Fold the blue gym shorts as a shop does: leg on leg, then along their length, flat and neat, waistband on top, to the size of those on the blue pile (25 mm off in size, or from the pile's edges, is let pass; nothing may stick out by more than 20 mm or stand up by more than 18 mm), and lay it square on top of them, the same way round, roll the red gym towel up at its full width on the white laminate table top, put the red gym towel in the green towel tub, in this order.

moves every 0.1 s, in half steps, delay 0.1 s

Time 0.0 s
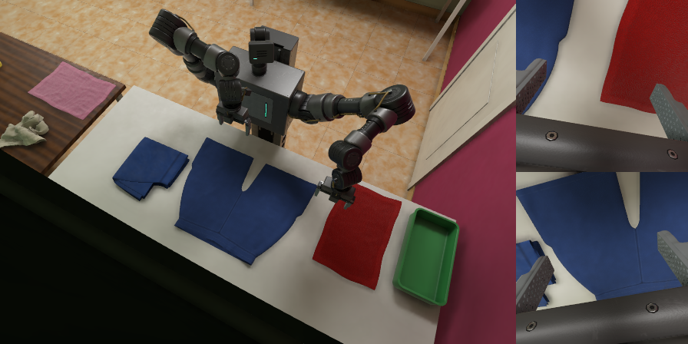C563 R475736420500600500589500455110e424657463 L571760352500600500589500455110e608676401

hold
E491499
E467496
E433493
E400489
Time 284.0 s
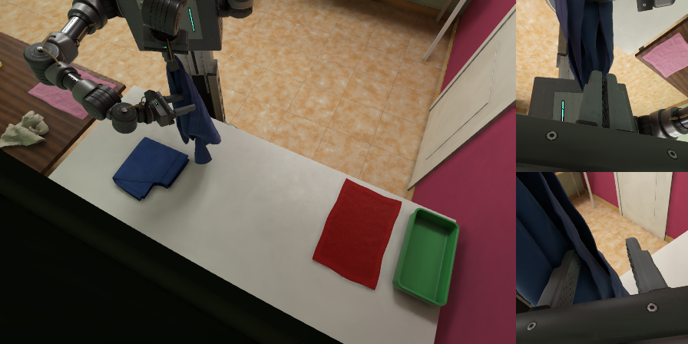C563 R441687413579528555557499418049e335659426 L432649420477590537403479490003e483591465

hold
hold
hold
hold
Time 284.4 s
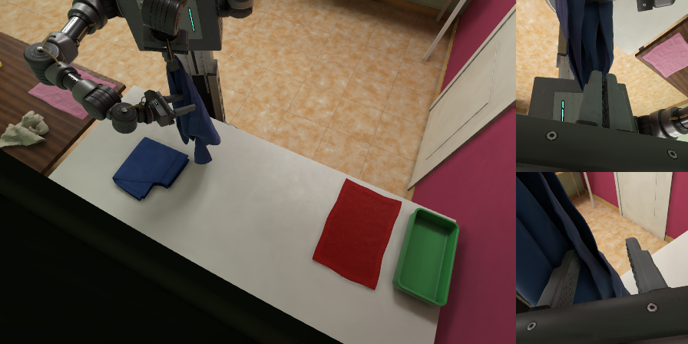C563 R441687413579528555557499418049e335659426 L432649420477590537403479490003e483591465

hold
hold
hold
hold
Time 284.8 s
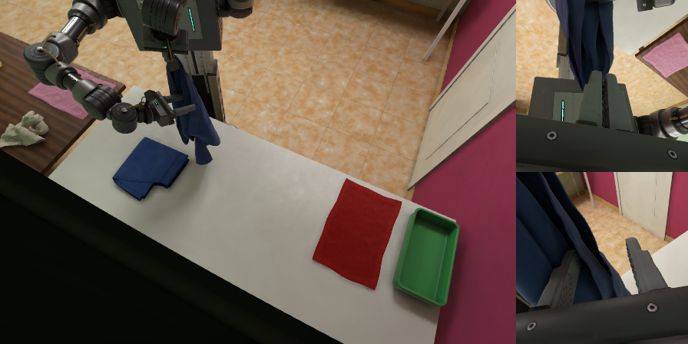C563 R441687413579528555557499418049e335659426 L432649420477590537403479490003e483591465

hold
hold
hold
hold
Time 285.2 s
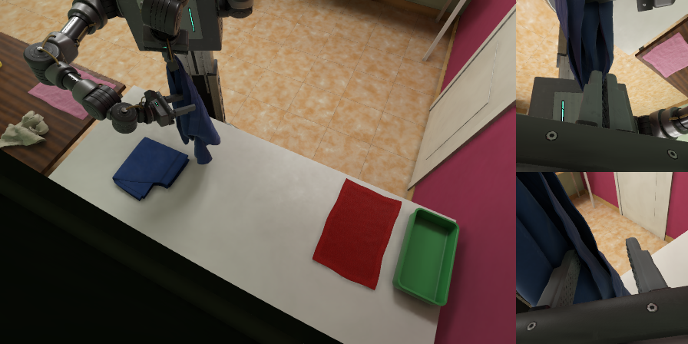C563 R441687413579528555557499418049e335659426 L432649420477590537403479490003e483591465

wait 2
R505500502
R512502504
R517502504
R517502504
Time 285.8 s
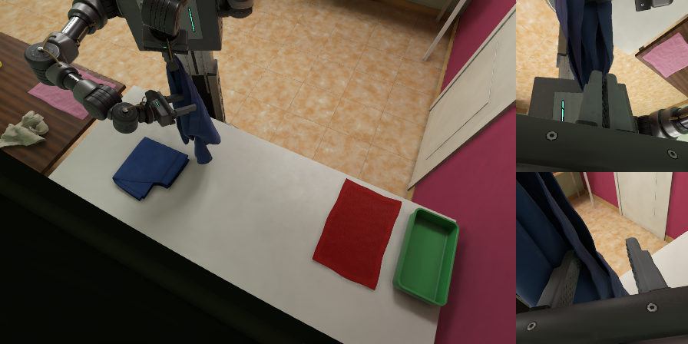C563 R442687414579528555557499418049e336660426 L432649420477590537403479491003e483591465

R516504507
R515504511
R516504513
R516504513
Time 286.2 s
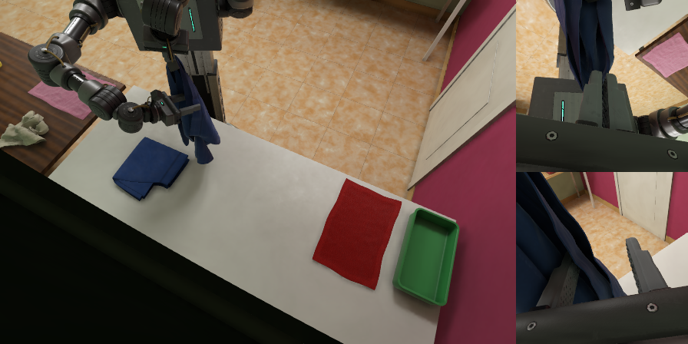C563 R445688415579528555557500418049e338660426 L432649420477590537403479490003e483591465

R516506513
R516506513
R516504513
R513504512
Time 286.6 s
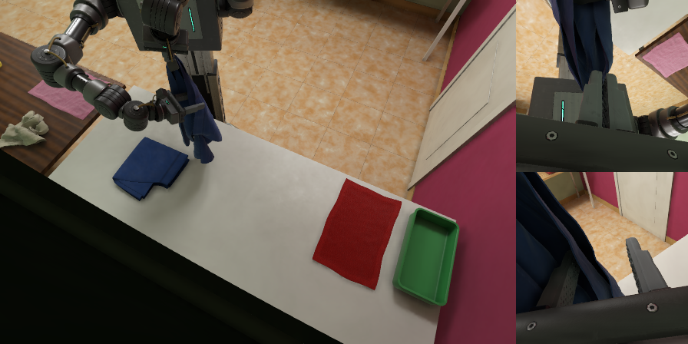C563 R448689417579528555557499418049e339661425 L432649420477590537403479491003e483591465

R509502507
hold
hold
hold
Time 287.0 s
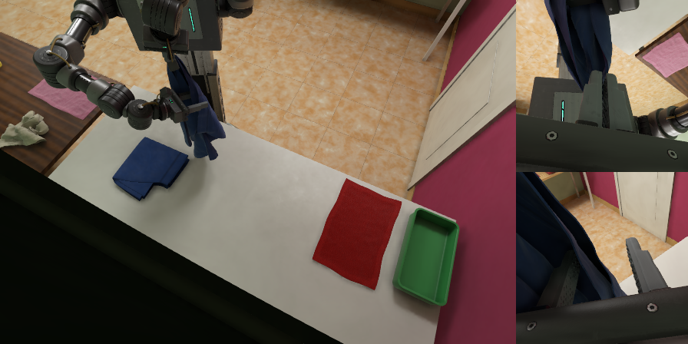C563 R451690419579528555557499418050e340662425 L432649420477590537403479491003e483591465

hold
hold
hold
hold
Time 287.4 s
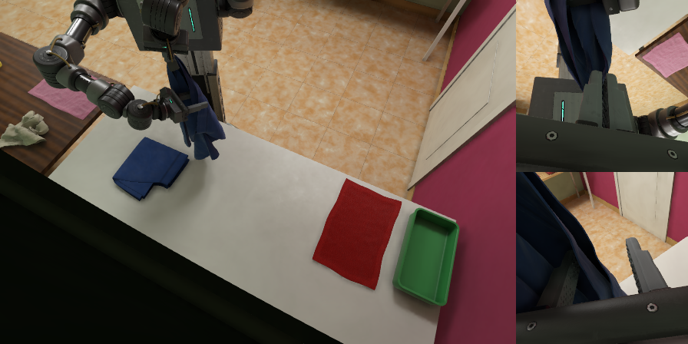C563 R450690419579528555557499418049e340662425 L432649420477590537403479491003e483591465

hold
hold
hold
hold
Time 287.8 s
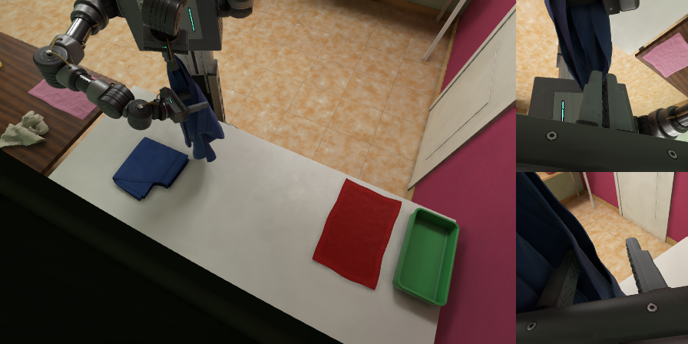C563 R450690419579528555557499418050e340662425 L432649420477590537403479490003e483591465

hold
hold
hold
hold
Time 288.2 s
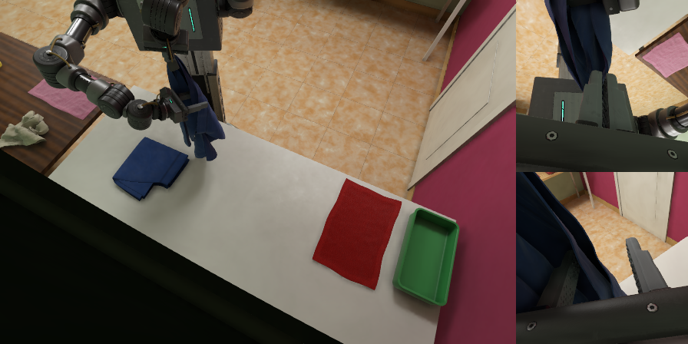C563 R450690419579528555557499418049e340662425 L432649420477590537403479490003e483591465

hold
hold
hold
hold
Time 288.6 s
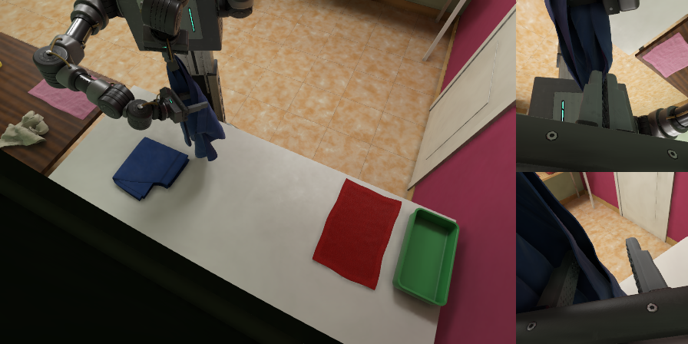C563 R450690419579528555557499418049e340662425 L432649420477590537403479491003e483591465

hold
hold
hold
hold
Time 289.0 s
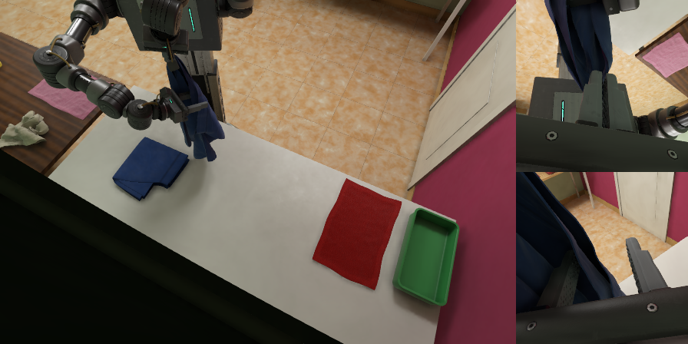C563 R450690419579528555557499418050e340662425 L432649420477590537403479491003e483591465

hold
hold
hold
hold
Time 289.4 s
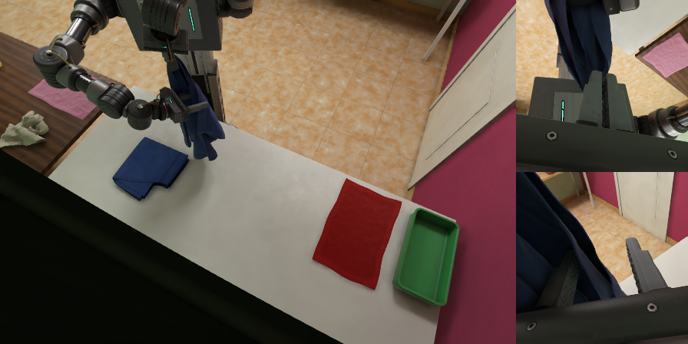C563 R450690419579528555557499418050e340662425 L432649420477590537403479491003e483591465

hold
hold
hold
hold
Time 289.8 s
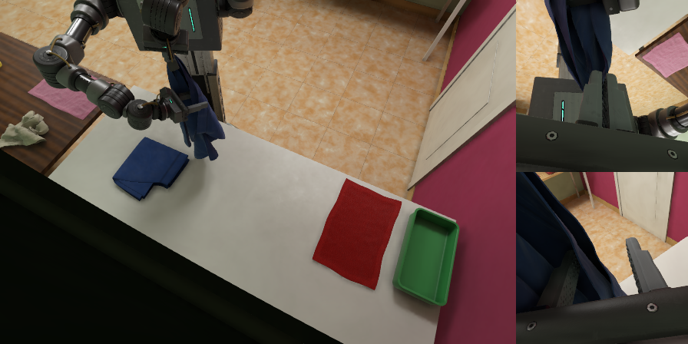C563 R450690419579528555557499418049e340662425 L432649420477590537403479490003e483591465

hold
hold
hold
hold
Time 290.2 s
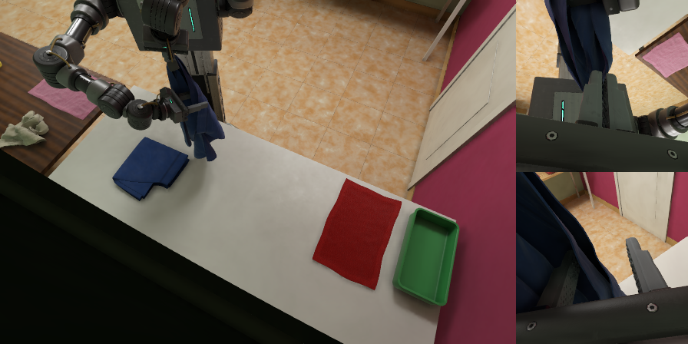C563 R450690419579528555557499418050e340662425 L432649420477590537403479490003e483591465

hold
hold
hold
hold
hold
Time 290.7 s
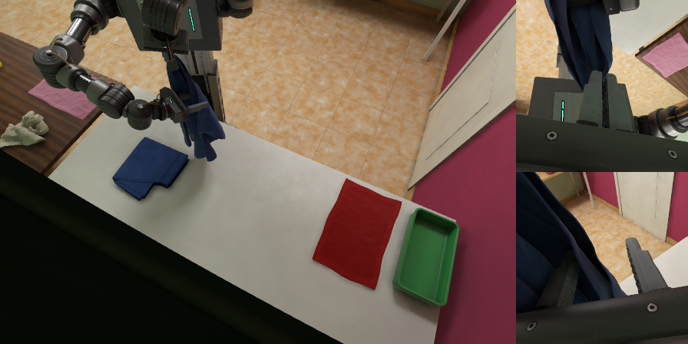C563 R450690419579528555557499418049e340662425 L432649420477590537403479491003e483591465

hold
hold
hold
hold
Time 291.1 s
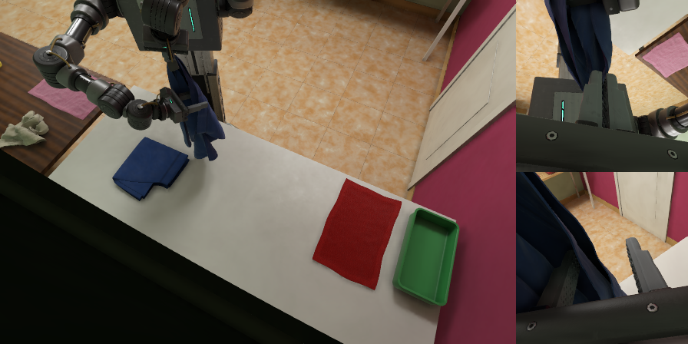C563 R450690419579528555557499418050e340662425 L432649420477590537403479490003e483591465

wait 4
R499500503501496502500
R496500506501490502500
R496498506500486500500
R497498508500484500500
R497498508500480500500
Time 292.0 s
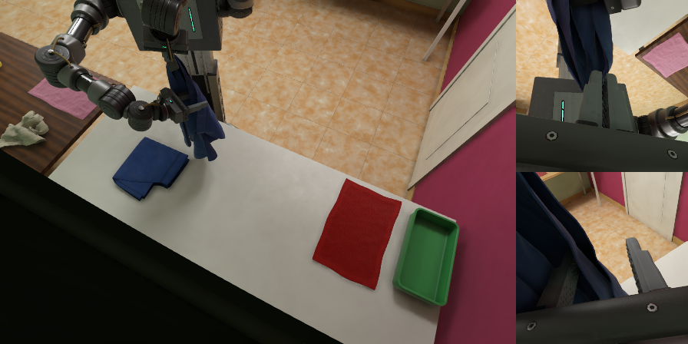C563 R450690419575528560563500422049e344660425 L432649420477590537403479491003e483591465

R495498508498478501500
R495498508498478501500
R493500509500478500500
R493498509500478500500
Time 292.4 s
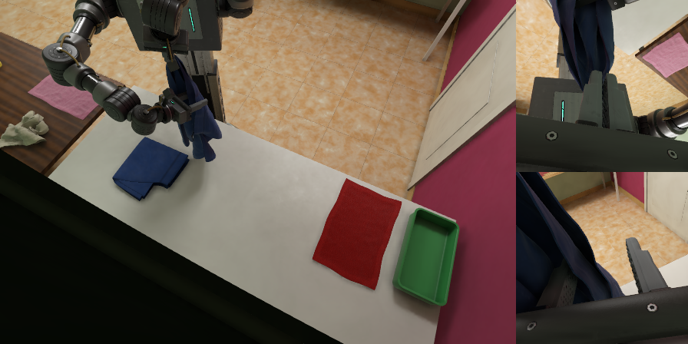C563 R449689421566529570573500431049e349659425 L432649420477590537403479491003e483591465

R494498511498478501500
R495498510499480503500
R497500508501482502500
R497500508500484500500
